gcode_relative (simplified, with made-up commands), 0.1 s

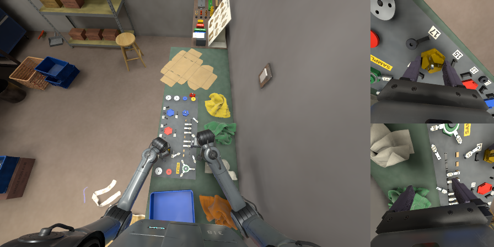R 369 -80 153, 0 0 -100, 0 100 0, 94. L 343 153 40, 0 0 -100, 87 49 0, 56. Base. Camera 216 4 926, 36 2 -93, 7 -100 0

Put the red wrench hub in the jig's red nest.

T2 G91 G1 X0.0 Y0.1 Z8.3
